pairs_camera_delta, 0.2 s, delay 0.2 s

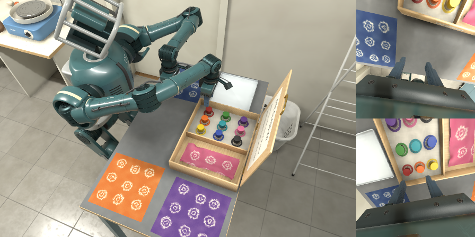R 138 -87 1213, 4 61 79, -38 74 -55, 52. L -33 -141 1263, 3 61 79, -38 74 -55, 52. Base. Camera 1091, -5 -61 -79

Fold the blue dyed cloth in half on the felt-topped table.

R: position x=-2 y=-3 z=+0 rotation rx=-0.2 ry=+0.1 rz=-0.1 | L: position x=-2 y=-2 z=+1 rotation rx=-0.2 ry=+0.1 rz=-0.1 | base forward=-72 left=+38 turn_left=-0.3
